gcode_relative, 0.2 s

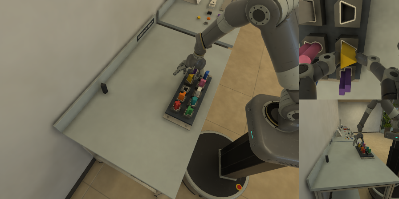R 407 -328 102, 0 -1 -100, 95 -30 0, 24, tips 0 -25 175, 30 98 176, 0 22 177, -30 95 176. Base. Camera 567 411 927, 7 -52 -85, -98 -19 3

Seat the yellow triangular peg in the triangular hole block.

G91 G1 X-0.1 Y0.4 Z-0.5 A0.0 B0.0 C0.0 S9.2
